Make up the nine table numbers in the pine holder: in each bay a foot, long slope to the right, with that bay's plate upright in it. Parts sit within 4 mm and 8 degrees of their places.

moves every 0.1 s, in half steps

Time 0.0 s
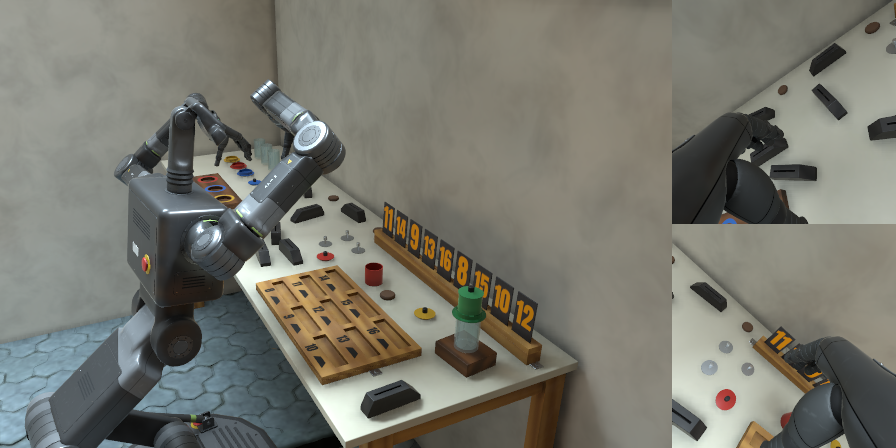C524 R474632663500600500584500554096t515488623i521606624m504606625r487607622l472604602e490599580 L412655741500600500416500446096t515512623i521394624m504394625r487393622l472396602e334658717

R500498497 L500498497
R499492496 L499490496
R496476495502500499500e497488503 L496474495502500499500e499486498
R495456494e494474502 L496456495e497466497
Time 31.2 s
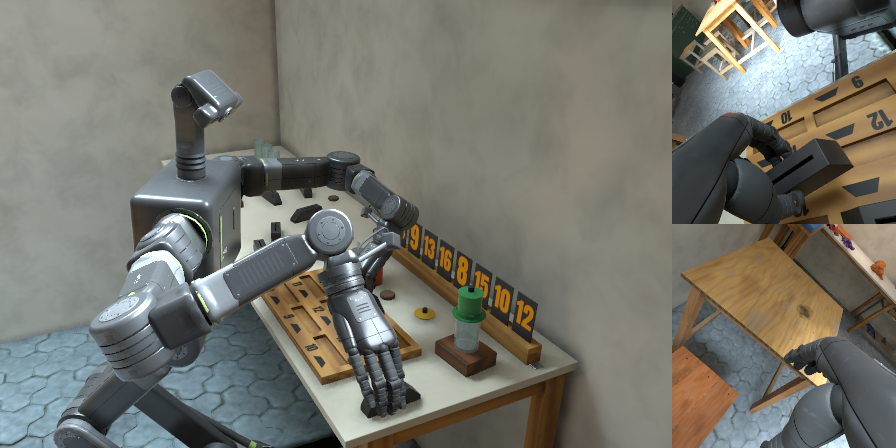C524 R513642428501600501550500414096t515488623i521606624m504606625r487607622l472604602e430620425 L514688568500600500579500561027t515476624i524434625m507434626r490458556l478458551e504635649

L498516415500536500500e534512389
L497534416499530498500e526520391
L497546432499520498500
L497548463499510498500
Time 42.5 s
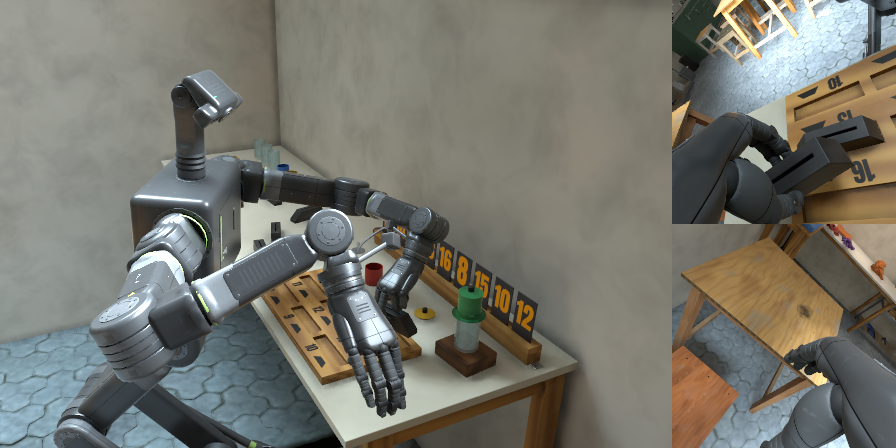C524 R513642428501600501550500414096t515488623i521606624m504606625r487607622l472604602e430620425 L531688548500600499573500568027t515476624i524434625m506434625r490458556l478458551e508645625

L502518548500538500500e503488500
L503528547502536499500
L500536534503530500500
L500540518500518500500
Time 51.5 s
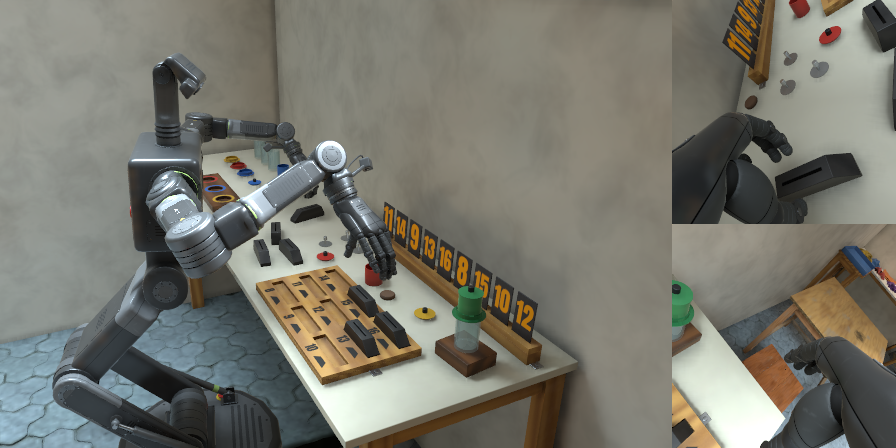C524 R516642523501600501572500430096t515488623i521606624m504606625r487607622l472604602e437620497 L470691758501600500426501567048t515485624i524422625m506421625r490460566l478461560e380632764

L492498583500458500500
L494498582500458500500
L494500582500460500500
L495500583501460502500
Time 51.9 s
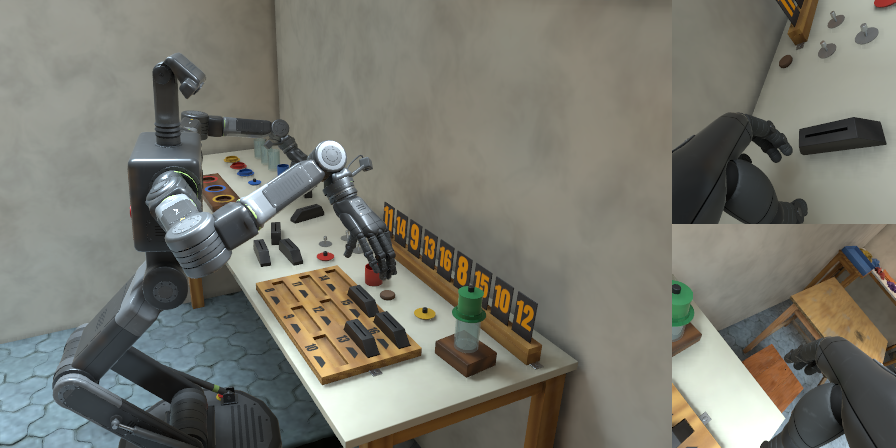C524 R516642523501600501572500430096t515488623i521606624m504606625r487607622l472604602e437620497 L468691775501600499410501543048t515485624i524422625m506421625r490460566l478461560e376631764

L495500583501460502500
L498498584500458500500
L496498582502460499500
L496498582503460500500
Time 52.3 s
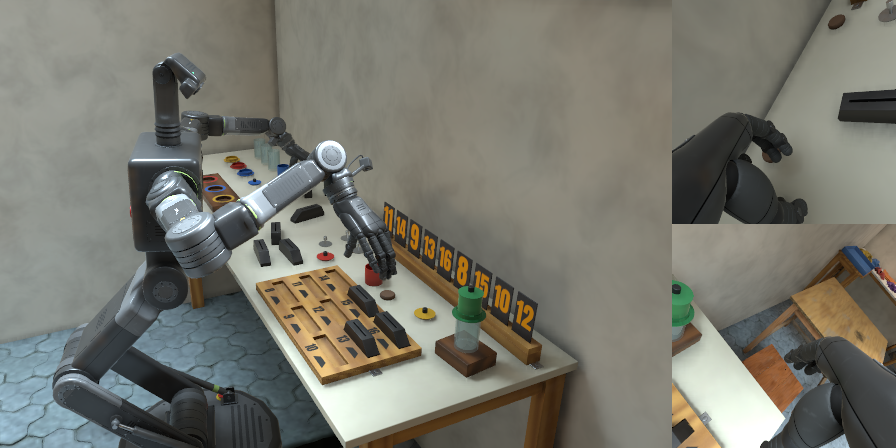C524 R516642523501600501572500430096t515488623i521606624m504606625r487607622l472604602e437620497 L468691790501600500402501519048t515485624i524422625m506421625r490460566l478461560e376631764

L496498582501460502500
L499498582500458500500
L499502582500460500500
L497510586500464500500
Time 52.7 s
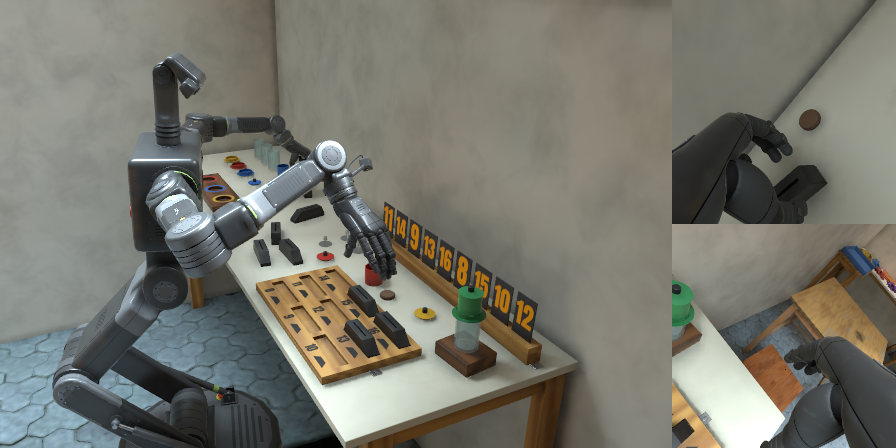C524 R516642523501600501572500430096t515488623i521606624m504606625r487607622l472604602e437620497 L467691809500600499401500487048t515485624i524422625m506421625r490460566l478461560e380633764

L497520589501468502500e546514498
L498530565503480500500
L500534534503492500500
L499524511
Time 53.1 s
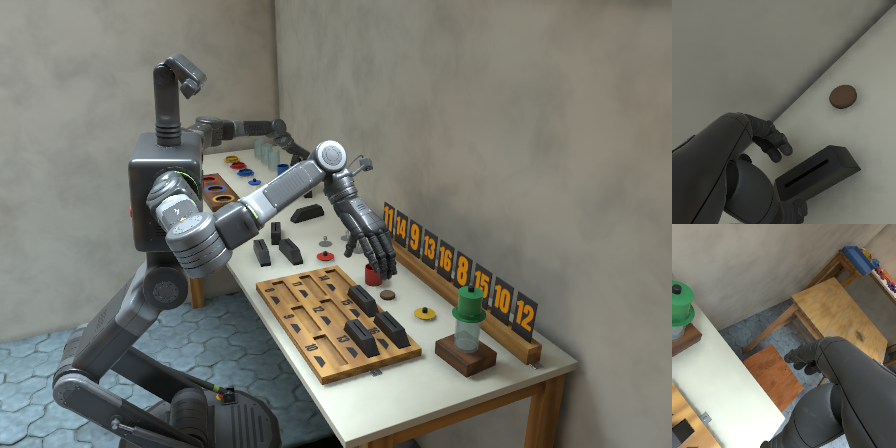C524 R516642523501600501572500430096t515488623i521606624m504606625r487607622l472604602e437620497 L467698820500600500403500475048t515485624i524422625m506421625r490460566l478461560e388636764

L500508503
hold
hold
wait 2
L500498497
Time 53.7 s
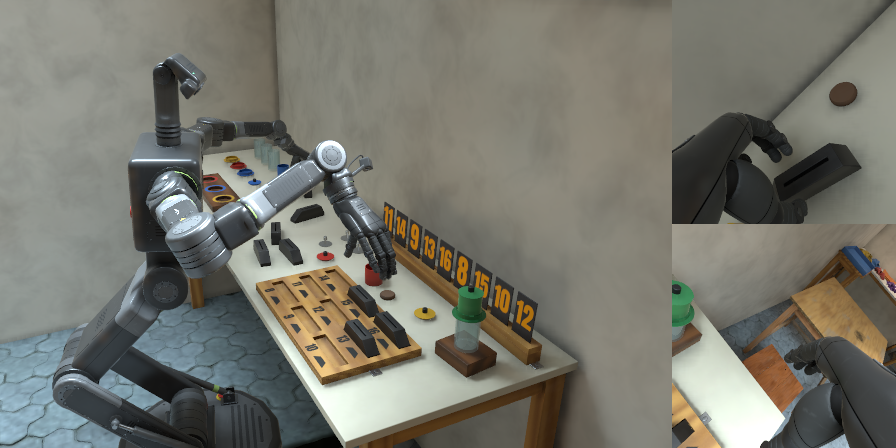C524 R516642523501600501572500430096t515488623i521606624m504606625r487607622l472604602e437620497 L467698821500600500403500475048t515485624i524422625m506421625r490460566l478461560e389637764

L502498496
hold
hold
hold
L504506499
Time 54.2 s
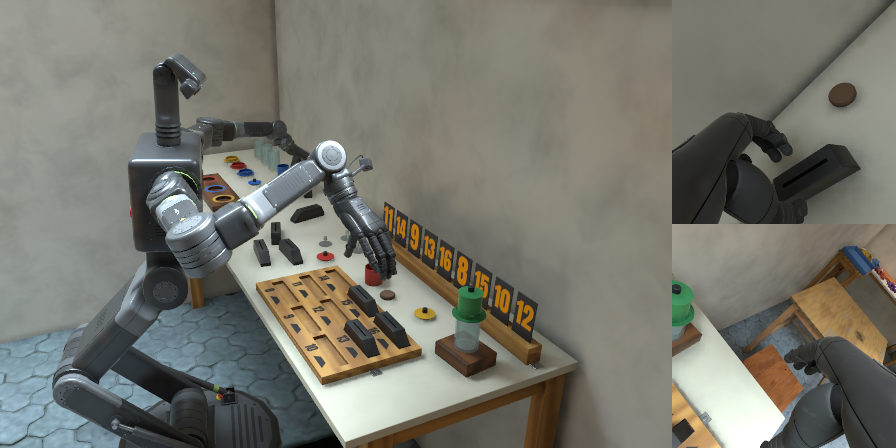C524 R516642523501600501572500430096t515488623i521606624m504606625r487607622l472604602e437620497 L467698820500600500403500475048t515485624i524422625m506421625r490460566l478461560e388637764

L509516498
L507526499
L503530497
L499532498
